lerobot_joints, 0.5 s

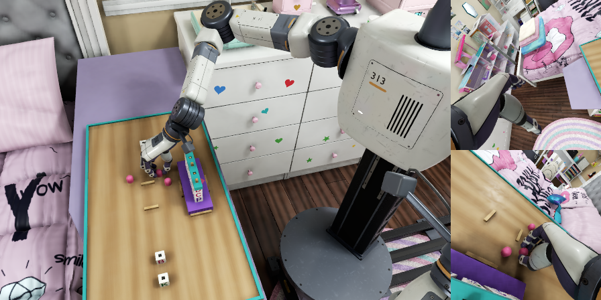R joints 66 76 -92 111 35 -57 81, 510 -417 773, 0 0 -100, 91 -42 0, 15, tips 15 31 124, 21 61 126, 4 61 125, -13 58 121, -28 60 109. L joints 85 50 -54 105 65 -98 45, 575 244 1093, 0 0 -100, -100 0 0, 96, tips 15 12 123, 21 -106 124, 4 -106 125, -13 -107 122, -28 -104 102. Torso joints 628. Base. Camera 779 212 1546, -45 -53 -72, -77 64 1
{"right_j1.pos": 66.1, "right_j2.pos": 76.3, "right_j3.pos": -91.8, "right_j4.pos": 110.8, "right_j5.pos": 35.3, "right_j6.pos": -57.0, "right_j7.pos": 81.3, "right_grip.pos": 16, "right_thumb_x.pos": 14.7, "right_thumb_y.pos": 30.8, "right_thumb_z.pos": 124.4, "right_index_x.pos": 20.6, "right_index_y.pos": 60.9, "right_index_z.pos": 125.7, "right_middle_x.pos": 3.7, "right_middle_y.pos": 61.1, "right_middle_z.pos": 125.1, "right_ring_x.pos": -12.8, "right_ring_y.pos": 58.1, "right_ring_z.pos": 121.4, "right_little_x.pos": -27.5, "right_little_y.pos": 59.9, "right_little_z.pos": 109.3, "left_j1.pos": 84.8, "left_j2.pos": 49.5, "left_j3.pos": -54.1, "left_j4.pos": 105.2, "left_j5.pos": 65.2, "left_j6.pos": -97.7, "left_j7.pos": 45.5, "left_grip.pos": 100, "left_thumb_x.pos": 15.1, "left_thumb_y.pos": 12.0, "left_thumb_z.pos": 123.1, "left_index_x.pos": 21.1, "left_index_y.pos": -105.7, "left_index_z.pos": 124.2, "left_middle_x.pos": 4.0, "left_middle_y.pos": -106.2, "left_middle_z.pos": 125.3, "left_ring_x.pos": -12.5, "left_ring_y.pos": -106.9, "left_ring_z.pos": 121.5, "left_little_x.pos": -28.1, "left_little_y.pos": -104.4, "left_little_z.pos": 102.2, "t1.pos": 627.7, "forward.pos": 0.0, "left.pos": 0.0, "turn_left.pos": 0.0}

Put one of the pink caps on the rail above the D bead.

{"right_j1.pos": 69.0, "right_j2.pos": 77.6, "right_j3.pos": -89.2, "right_j4.pos": 115.1, "right_j5.pos": 39.1, "right_j6.pos": -62.1, "right_j7.pos": 78.9, "right_grip.pos": 0, "right_thumb_x.pos": 15.9, "right_thumb_y.pos": 39.8, "right_thumb_z.pos": 121.6, "right_index_x.pos": 20.8, "right_index_y.pos": 55.1, "right_index_z.pos": 123.6, "right_middle_x.pos": 4.6, "right_middle_y.pos": 57.1, "right_middle_z.pos": 124.0, "right_ring_x.pos": -12.7, "right_ring_y.pos": 54.0, "right_ring_z.pos": 121.4, "right_little_x.pos": -27.6, "right_little_y.pos": 56.2, "right_little_z.pos": 109.2, "left_j1.pos": 84.8, "left_j2.pos": 49.6, "left_j3.pos": -54.0, "left_j4.pos": 105.2, "left_j5.pos": 65.3, "left_j6.pos": -97.7, "left_j7.pos": 45.5, "left_grip.pos": 100, "left_thumb_x.pos": 15.1, "left_thumb_y.pos": 12.0, "left_thumb_z.pos": 123.1, "left_index_x.pos": 21.1, "left_index_y.pos": -105.7, "left_index_z.pos": 124.2, "left_middle_x.pos": 4.0, "left_middle_y.pos": -106.2, "left_middle_z.pos": 125.3, "left_ring_x.pos": -12.5, "left_ring_y.pos": -106.9, "left_ring_z.pos": 121.5, "left_little_x.pos": -28.1, "left_little_y.pos": -104.4, "left_little_z.pos": 102.2, "t1.pos": 627.7, "forward.pos": 0.1, "left.pos": 0.0, "turn_left.pos": 0.0}
